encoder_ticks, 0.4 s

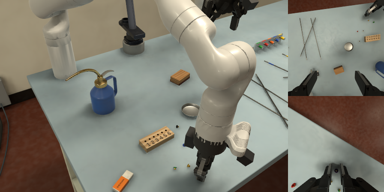R joints 23 66 15 46 -14 69 26, 703 -121 27, 0 0 -100, 61 -79 0, 19. L joints 14 25 -26 85 12 73 138, 452 85 266, 0 0 -100, 0 -100 0, 85. Camera 992 -425 577, -71 34 -62, 44 90 0
2306,2805,2214,2574,1884,2831,2349,19,2212,2336,1747,3012,2179,2874,3616,85

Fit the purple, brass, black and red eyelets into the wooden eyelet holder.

2310,2801,2215,2583,1886,2820,2348,9,2212,2336,1747,3012,2179,2874,3616,85
